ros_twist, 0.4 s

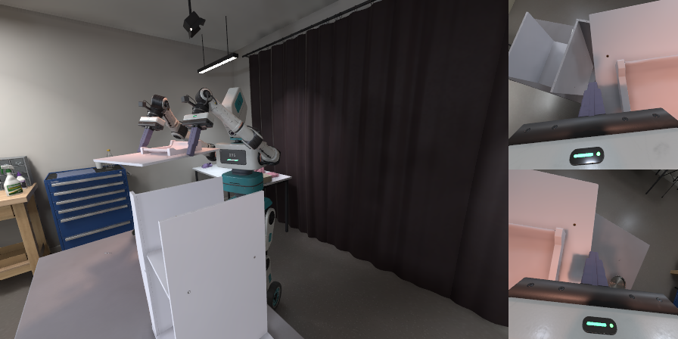R 651 -163 591, 49 -4 -87, 0 -100 5, 0. L 644 149 591, 49 7 -87, 5 -100 -5, 0. Base. Camera 1256 790 703, -85 -48 -22, -49 87 -3

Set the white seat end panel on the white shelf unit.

right_twist: {linear: {x: 0.000, y: 0.000, z: 0.000}, angular: {x: 0.00, y: 0.00, z: 0.00}}
right_gripper: {position: 0.000}
left_twist: {linear: {x: 0.000, y: 0.000, z: 0.000}, angular: {x: 0.00, y: 0.00, z: 0.00}}
left_gripper: {position: 0.000}
cmd_vel: {linear: {x: -0.034, y: -0.001}, angular: {z: 0.053}}
